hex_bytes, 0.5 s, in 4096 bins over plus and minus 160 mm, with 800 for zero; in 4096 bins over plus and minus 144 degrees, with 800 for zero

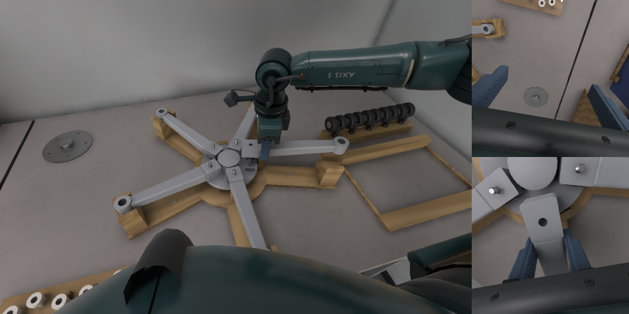R 71 409 381, 0 100 0, 5 0 100, 35. L -467 102 167, 0 100 0, -97 0 -26, 110. Base. Head -15 49. Camera 526, 0 76 65, 100 0 0

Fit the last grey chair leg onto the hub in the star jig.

8067F986D800800800C80800800800800800800000800800800800800
